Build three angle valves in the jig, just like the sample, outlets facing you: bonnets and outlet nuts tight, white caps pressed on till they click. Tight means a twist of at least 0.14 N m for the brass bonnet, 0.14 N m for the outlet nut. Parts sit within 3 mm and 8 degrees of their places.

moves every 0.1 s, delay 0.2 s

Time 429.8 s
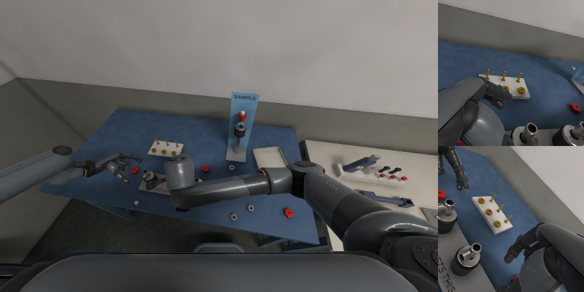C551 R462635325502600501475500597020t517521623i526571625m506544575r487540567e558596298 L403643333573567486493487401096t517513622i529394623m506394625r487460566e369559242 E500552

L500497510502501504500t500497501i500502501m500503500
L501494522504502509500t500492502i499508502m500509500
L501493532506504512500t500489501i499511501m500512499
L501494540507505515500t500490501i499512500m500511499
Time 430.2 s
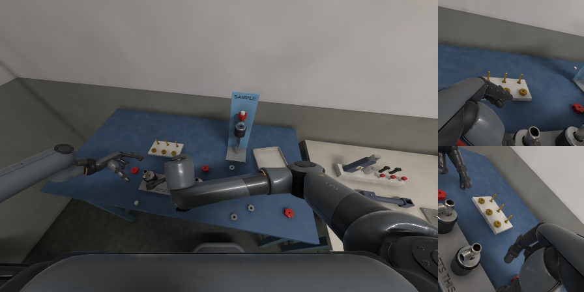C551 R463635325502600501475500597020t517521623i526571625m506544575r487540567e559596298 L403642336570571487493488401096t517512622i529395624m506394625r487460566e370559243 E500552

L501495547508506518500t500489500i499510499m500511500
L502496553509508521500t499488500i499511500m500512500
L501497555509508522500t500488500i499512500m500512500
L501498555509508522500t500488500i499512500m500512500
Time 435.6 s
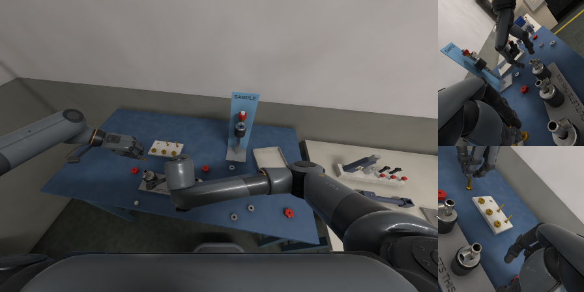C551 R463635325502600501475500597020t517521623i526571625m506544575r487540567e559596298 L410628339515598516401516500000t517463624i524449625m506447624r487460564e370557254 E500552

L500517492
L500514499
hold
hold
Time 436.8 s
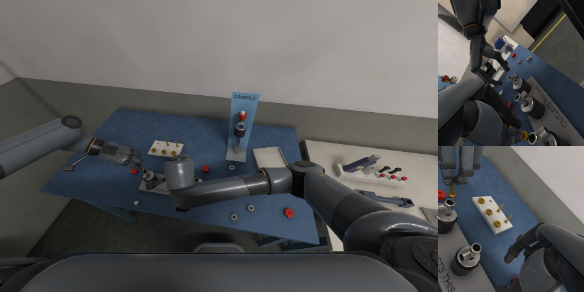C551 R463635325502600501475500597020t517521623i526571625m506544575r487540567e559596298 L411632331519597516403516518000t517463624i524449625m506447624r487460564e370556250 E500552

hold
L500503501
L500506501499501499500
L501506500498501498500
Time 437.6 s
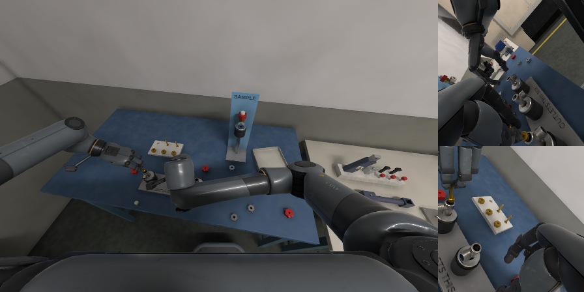C551 R462635325502600501475500597020t517521623i526571625m506544575r487540567e558596298 L411635331521597514404519519000t517463624i524449625m506447624r487460564e370559252 E500552

L499502499
L499502499
L499502499499500501500
L502501501497500505500
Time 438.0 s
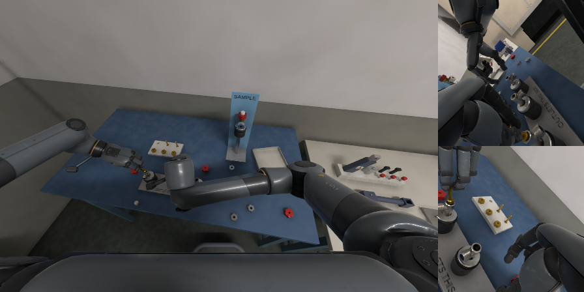C551 R462635325502600501475500597020t517521623i526571625m506544575r487540567e558596298 L410636331521597514404519519000t517463624i524449625m506447624r487460564e370560252 E500552

L506501503495500510500
L508501504493500513500
L509501504492500513500
L506501503495500508500
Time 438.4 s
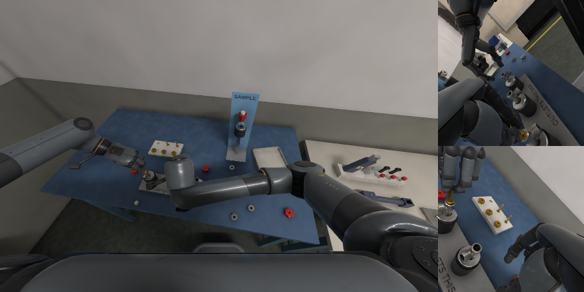C551 R463635325502600501475500597020t517521623i526571625m506544575r487540567e559596298 L411637331511599508402510518000t517463624i524449625m506447624r487460564e371560254 E500552

L502500501499500503500
hold
hold
hold
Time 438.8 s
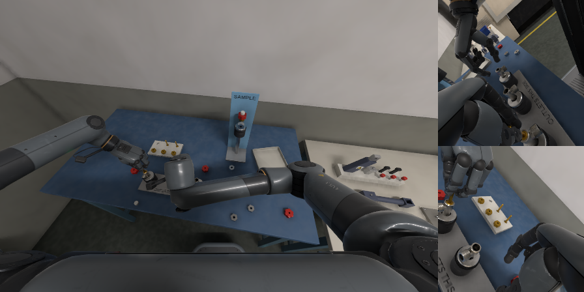C551 R462635325502600501475500597020t517521623i526571625m506544575r487540567e558596298 L413637332501600502402501518000t517463624i524449625m506447624r487460564e371561258 E500552

hold
L501500501
hold
hold
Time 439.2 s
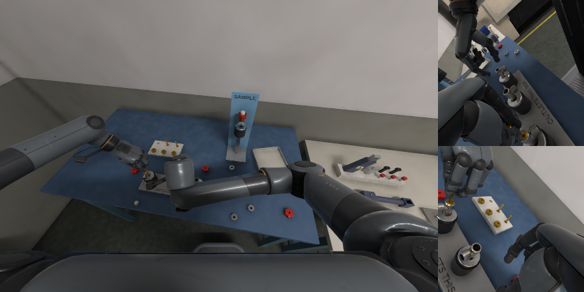C551 R462635325502600501475500597020t517521623i526571625m506544575r487540567e558596298 L413637332501600503402501518000t517463624i524449625m506447624r487460564e371561258 E500552

hold
L502501500499500502500
L503504501498500504500
L502505502
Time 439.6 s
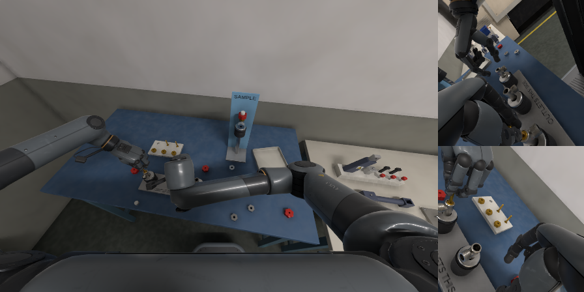C551 R463635325502600501475500597020t517521623i526571625m506544575r487540567e558596298 L413637332501600502402500518000t517463624i524449625m506447624r487460564e372561258 E500552

L501504501
hold
L500500499
L500500499
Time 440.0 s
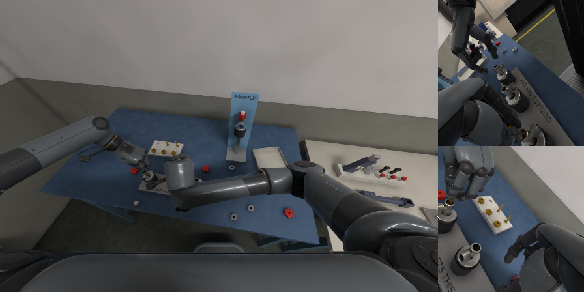C551 R462635325502600501475500597020t517521623i526571625m506544575r487540567e558596298 L414639333498600501402498518000t517463624i524449625m506447624r487460564e372562259 E500552

hold
hold
Lt500499500i500501500
L500499500t500501500i500499500m500499500
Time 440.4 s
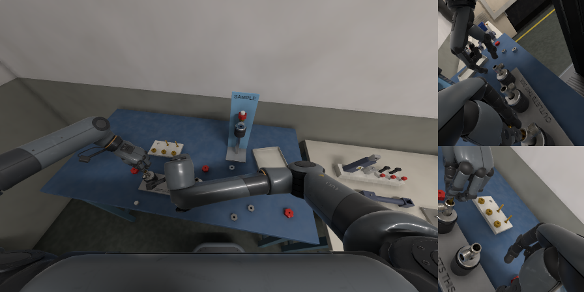C551 R462635325502600501475500597020t517521623i526571625m506544575r487540567e558596298 L414639332498600501402498518000t517463624i524449625m506447624r487460564e372562259 E500552

Lt500502500i500498500m500498500
L500498500t500502500i500495501m500497500
L501491500t500503500i500497500m500497500
L501483500t500505500i501492500m500494500
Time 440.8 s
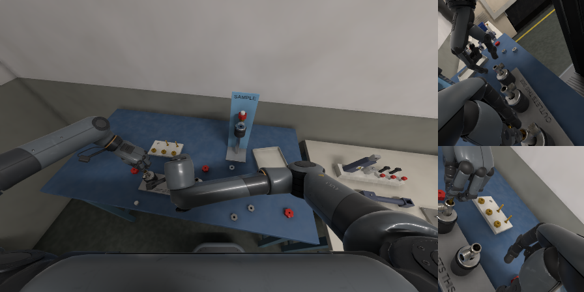C551 R462635325502600501475500597020t517521623i526571625m506544575r487540567e558596298 L414639333498600501402498518001t517464624i524448625m506445624r487460564e372562259 E500552

L500472500t500510500i501489499m500490500r500500501
L500461502500499501500t500508500i501488500m500490500r500500502e497478497
L502454512500495500500t500505500e499478503
L502453526500491500500
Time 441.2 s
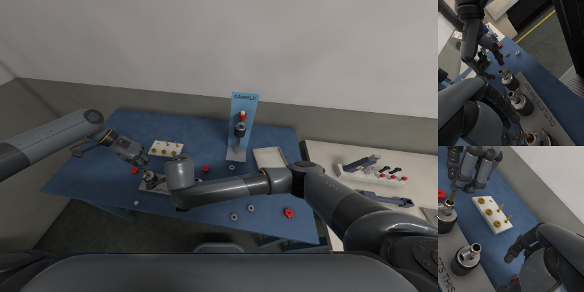C551 R462635325502600501475500597020t517521623i526571625m506544575r487540567e558596298 L414629333498600501402497518017t517471624i525438625m506437624r487460565e371558258 E500552

L503465542500487499500r500500501
L503479555500483499500
L503490561500480499500
R500500501 L504497562500479500500
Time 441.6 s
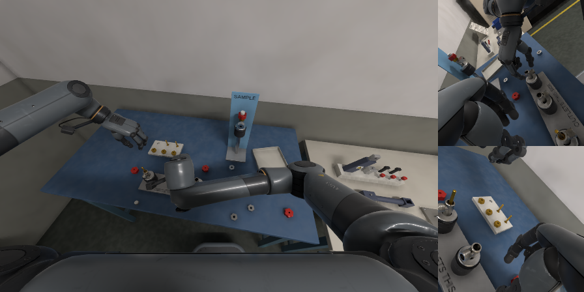C551 R462635325502600501475500597020t517521623i526571625m506544575r487540567e558596298 L415612347498600501400498502025t517474624i525433625m506433624r487460566e372554263 E500552

L504502561500480500500
L504508560501480500500e526511540
L504520556502481500500e527510535
L503533549502484500500
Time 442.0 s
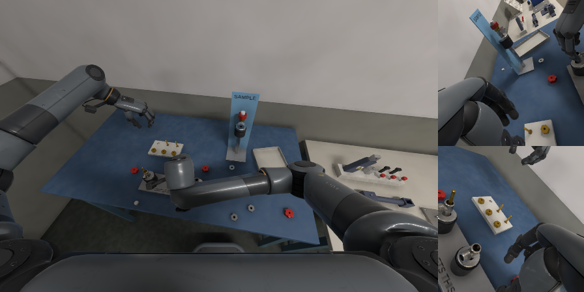C551 R463635325502600501475500597020t517521623i526571625m506544575r487540567e558596298 L416610373499600499404499472025t517474624i525433625m506433624r487460567e381562280 E500552

L502547535501488501500
L501556522501493501500
L500554510502497501500
L500548502
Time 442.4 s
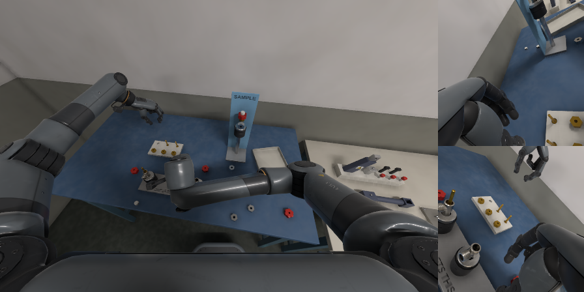C551 R462635325502600501475500597020t517521623i526571625m506544575r487540567e558596298 L418626392500600499412499452025t517474624i525433625m506433624r487460567e394568294 E500552

L499537499501499501500
L500526499
L500514500
hold
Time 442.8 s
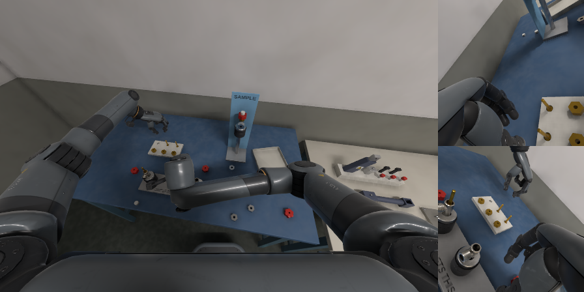C551 R463635325502600501475500597020t517521623i526571625m506544575r487540567e558596298 L417645393499600500413500450025t517474624i525433625m506433624r487460567e403576298 E500552

hold
L500500499
L500501498
L503507496
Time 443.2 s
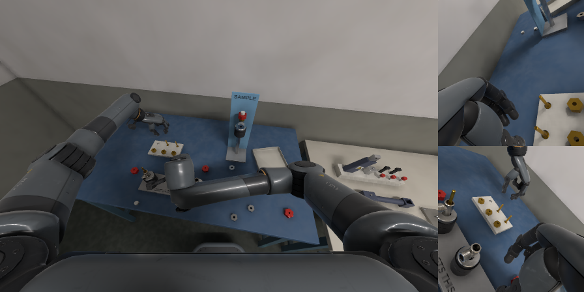C551 R462635325502600501475500597020t517521623i526571625m506544575r487540567e558596298 L417647393499600501413499450025t517474624i525433625m506433624r487460567e404577299 E500552

L506514493
L507520491
L506523491e499508495
L505521493
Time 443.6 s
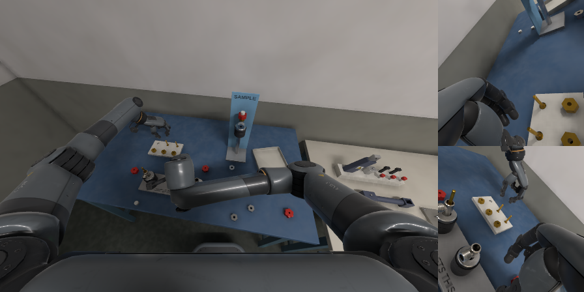C551 R462635325502600501475500597020t517521623i526571625m506544575r487540567e558596298 L419651391499600501413499450025t517474624i525433625m506433624r487460567e403579297 E500552

L502516497
L501508499
L501502500
hold
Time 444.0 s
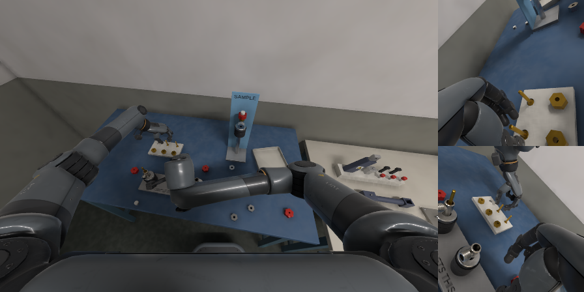C551 R463635325502600501475500597020t517521623i526571625m506544575r487540567e558596298 L421659389499600500413499450025t517474624i525433625m506433624r487460567e404582296 E500552

hold
Lt500496500i500504500m500503500
L500500500t500493500i499506500m500505500
Li499506500
Lt500494499i499507499m500505500
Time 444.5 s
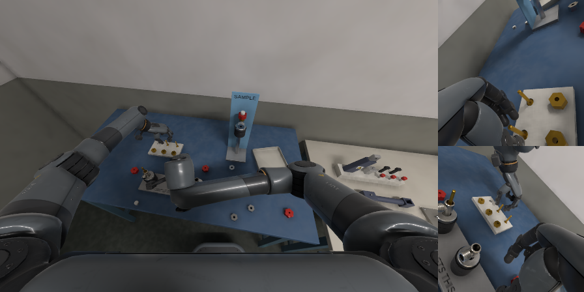C551 R463635325502600501475500597020t517521623i526571625m506544575r487540567e558596298 L421660389499600501413499450022t517472624i525435625m506434624r487460567e405582296 E500552

L500500500t500495499i499507499m500505500
Lt500495500m500505500
Li500504500m500505500
Lt500497500i500504500m500505500
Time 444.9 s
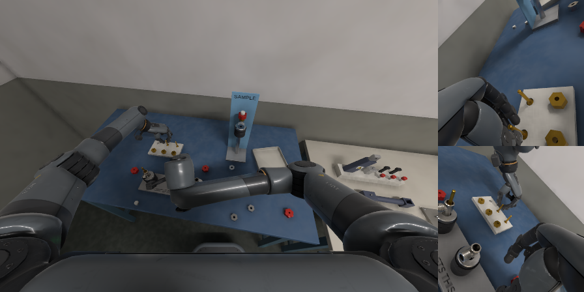C551 R462635325502600501475500597020t517521623i526571625m506544575r487540567e558596298 L421660389499600501413499450007t517465623i524443624m506440625r487460567e405582296 E500552

Lt500495500i500504500m500505500
Lt500495500m500505500
Lt500498499i500500499m500500499r500500499
Li500499500
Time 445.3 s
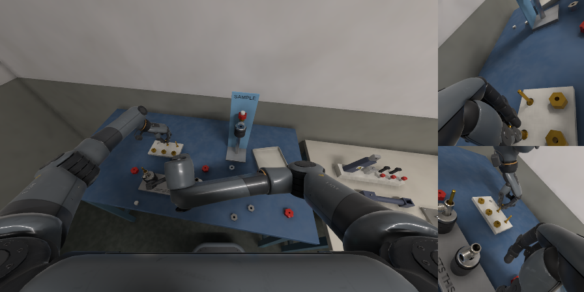C551 R462635325502600501475500597020t517521623i526571625m506544575r487540567e558596298 L421660389499600501413499450000t517462624i524447625m506446625r487460567e405582296 E500552

L500499500r500500498
L500492500t500498500i500501500m500501500
L500483500
L500471499r500500499
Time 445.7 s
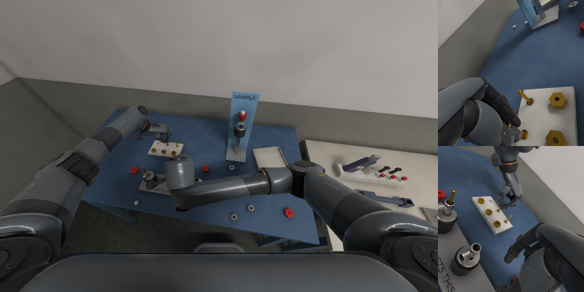C551 R462635325502600501475500597020t517521623i526571625m506544575r487540567e558596298 L421659389499600501413499450000t517461623i524446625m506445624r487460565e405582296 E500552

L500462499t500498499
L500458500i500502500m500502499
L500459500e486483497
L500466500e489485498
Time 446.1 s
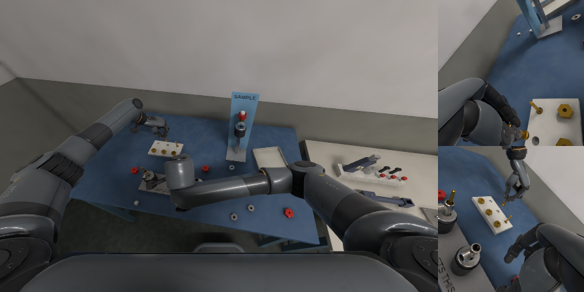C551 R463635325502600501475500597020t517521623i526571625m506544575r487540567e558596298 L421646389499600501413499450000t517461624i524447625m506445625r487460564e398578293 E500552

L500476500e493490499
L500488500
hold
hold
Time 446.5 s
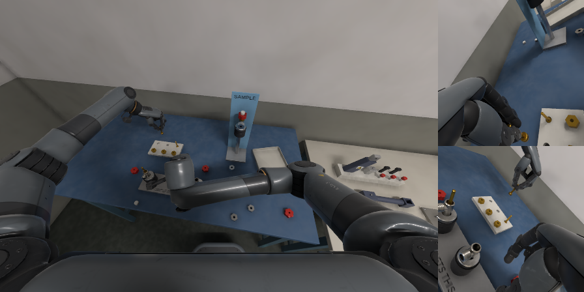C551 R462635325502600501475500597020t517521623i526571625m506544575r487540567e558596298 L421633389499600501413499450000t517461623i524447625m506445625r487460564e393573292 E500552

L500500500500500499500
hold
hold
B500500499
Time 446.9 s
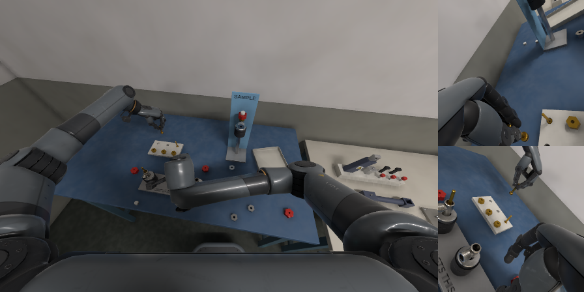C551 R462635325502600501475500597020t517521623i526571625m506544575r487540567e558596298 L421632389500600501413500450000t517461623i524447625m506445625r487460564e393572292 E500552

B498500491
B495500476
L503499500 B491500459
R503499499 B488501446
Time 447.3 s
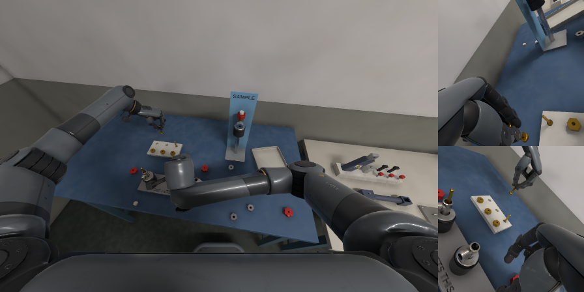C551 R463635325502600501475500597020t517521623i526571625m506544575r487540567e558596299 L421633389500600501413500450000t517461623i524447625m506445625r487460564e393572291 E500552

L504498500500501501500 B485501439
B485501437
R500500499500501500500 B485501440
B487501444
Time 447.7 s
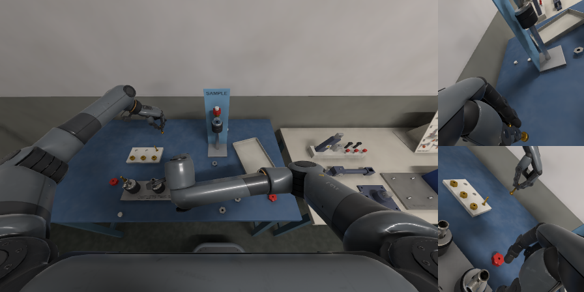C551 R463635325502600501475500597020t517521623i526571625m506544575r487540567e556596300 L421632389499600500413500451000t517461623i524447625m506445625r487460564e391572290 E500552

B489500452
B492500464
L499500500 B496500478
R499500500 B499500494
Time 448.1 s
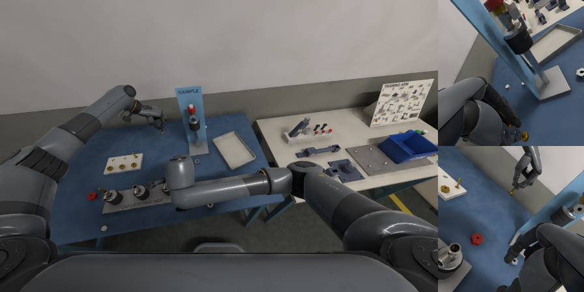C551 R463635325502600501476500597020t517521623i526571625m506544575r487540567e557596299 L421632389499600501413499451000t517461623i524447625m506445625r487460564e393572292 E500552

R498500500500499500500 L497501500 B501500506
B501500517
R499500500 B500500528
R499500499 L499499498500499500500 B500500538
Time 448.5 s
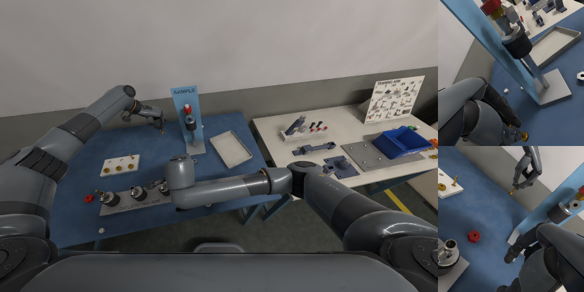C551 R462635325502600501476500597020t517521623i526571625m506544575r487540567e559596297 L421632389499600501413499451000t517461623i524447625m506445625r487460564e394572293 E500552

B500500547
B500500555
L498500500 B500500563
R499500500 B500500569
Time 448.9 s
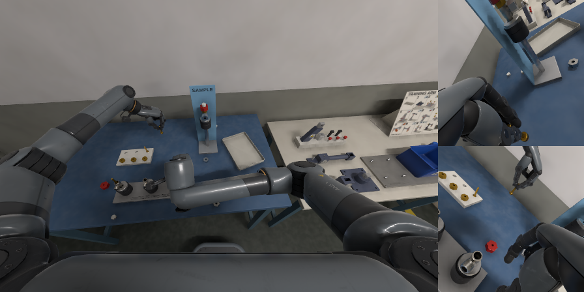C551 R462635325502600501475500597020t517521623i526571625m506544575r487540567e560596297 L420632389499600501413499450000t517461623i524447625m506445625r487460564e394572294 E500552

L499500499 B499500574
B499500577
B499500579
B500500580
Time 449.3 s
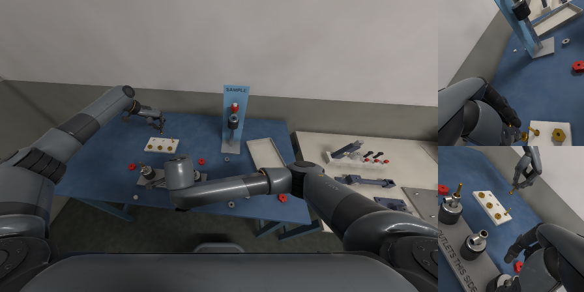C551 R462635325502600501475500597020t517521623i526571625m506544575r487540567e560596296 L420633388499600500413499450000t517461623i524447625m506445625r487460564e395572294 E500552

B500500579
R500500500 B499500577
B499500573
B499500568
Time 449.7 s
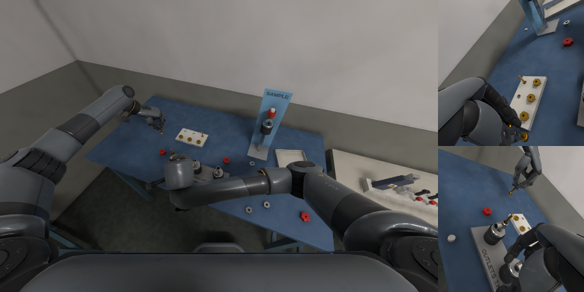C551 R462635325502600501475500597020t517521623i526571625m506544575r487540567e560596296 L420633389499600500413499450000t517461623i524447625m506445625r487460564e395572294 E500552

B499500562
B499501554
B500501547
L502500501 B500501537
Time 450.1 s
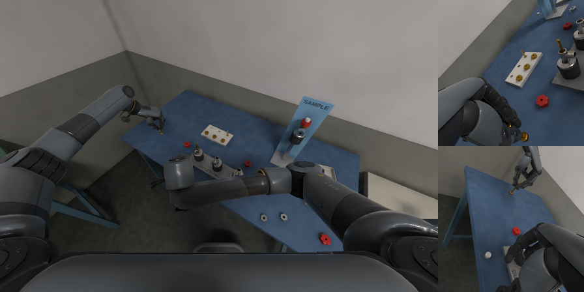C551 R462635325502600501475500597020t517521623i526571625m506544575r487540567e560596297 L420632389499600501413500450000t517461623i524447625m506445625r487460564e395572294 E500552

R502500501 B500501527
L502499501 B499501517
R502499500 L503499501
hold
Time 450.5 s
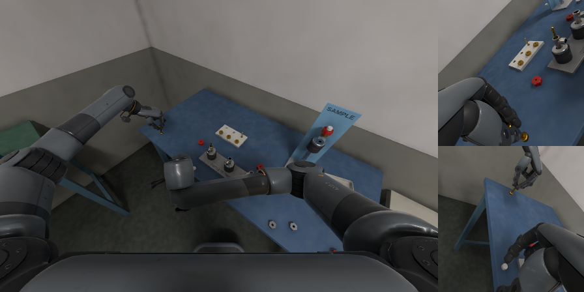C551 R462635325502600501476500597020t517521623i526571625m506544575r487540567e559596297 L420633389499600501413500450000t517461623i524447625m506445625r487460564e394572292 E500552

hold
hold
hold
hold
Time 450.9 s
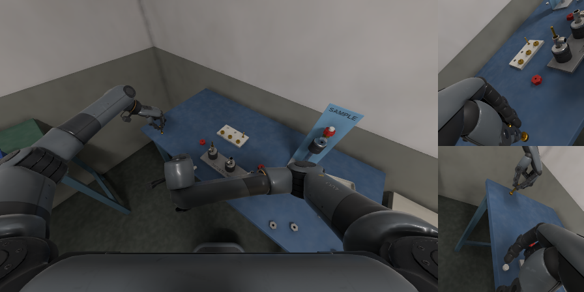C551 R462635325502600501475500597020t517521623i526571625m506544575r487540567e558596298 L421632389499600501413499450000t517461623i524447625m506445625r487460564e393572292 E500552

L500499499
hold
hold
hold
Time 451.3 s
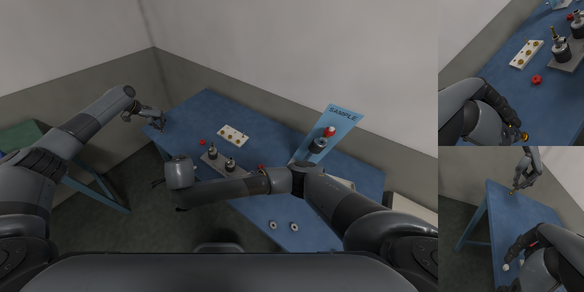C551 R462635325502600501475500597020t517521623i526571625m506544575r487540567e558596298 L421632389499600501413499450000t517461623i524447625m506445625r487460564e393572292 E500552

L509499494500507500500 B500500500
L520498487500514499500
L530497480500520499500
L537496475499525498500
L543495472499530498500
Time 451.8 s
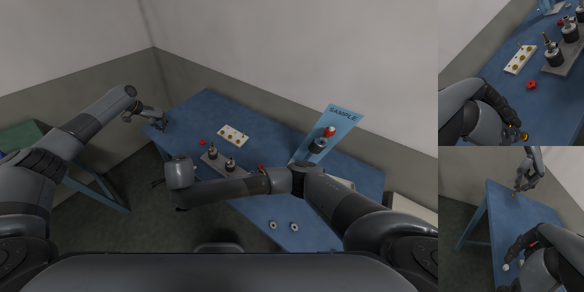C551 R462635325502600501475500597020t517521623i526571625m506544575r487540567e559596298 L425632386500600501409500459000t517461623i524447625m506445625r487460564e394573292 E500552

L547494470500533497500
L548493469500533497500e510501509
L549491468500532496500
L549489469500531496500
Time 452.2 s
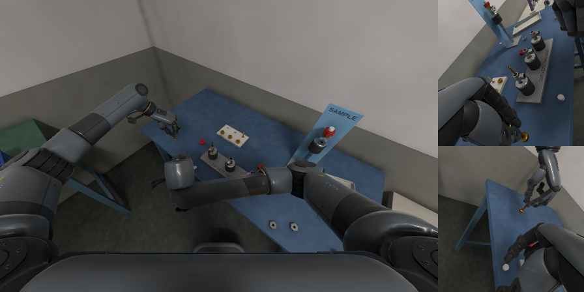C551 R462635325502600501475500597020t517521623i526571625m506544575r487540567e558596298 L443630374503600500400503501000t517461623i524447625m506445625r487460564e396575293 E500552

L550488469500531495500
L550486469500530495500
L549486469501529495500
L549486469502528494500e522500514
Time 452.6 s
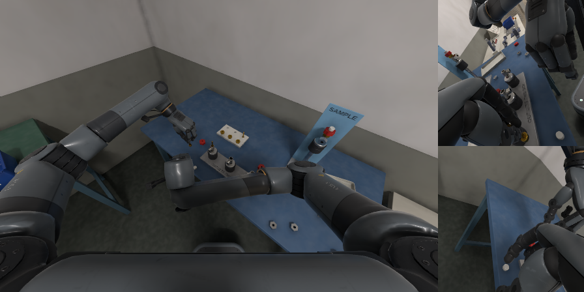C551 R462634325502600501475500597020t517521623i526571625m506544575r487540567e558596298 L464626361508600499412508547000t517461623i524447625m506445625r487460564e402575298 E500552

L549486470502527494500e525499514
L550486470502526494500e529500514
L552489471502524494500e532502513
L554492473502519493500e534503512
